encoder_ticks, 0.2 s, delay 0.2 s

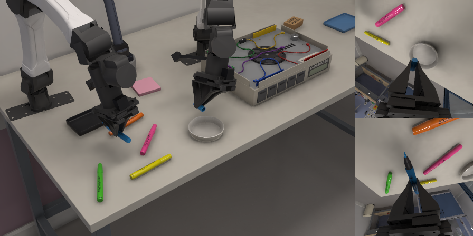R joints 17 10 104 48 87 6, 390 -186 75, 28 14 -95, -20 98 8, 14. L joints 28 21 90 46 81 44, 411 48 88, 26 -32 -91, -19 91 -37, 13. Camera 1299 -520 822, -70 39 -60, 50 86 -2
2240,2163,3230,2593,3039,2121,14,2368,2291,3069,2573,2970,2549,13

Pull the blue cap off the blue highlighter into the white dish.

2235,2149,3304,2583,3079,2087,4,2343,2318,3076,2570,3046,2515,3
